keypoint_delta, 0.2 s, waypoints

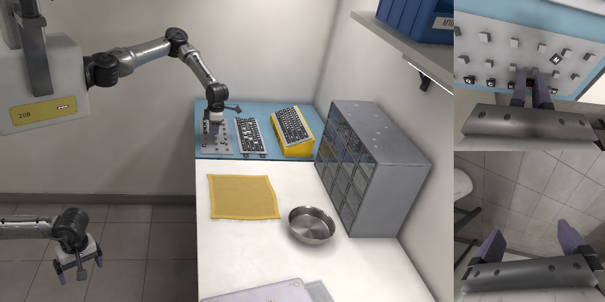R -341 896 672, 0 100 0, -79 0 -61, 94. L 17 796 1347, 0 100 0, 9 0 -100, 15. Camera 1591, 5 55 83, 100 -9 0

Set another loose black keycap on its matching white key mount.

R501500500 L544499518500500515502500486
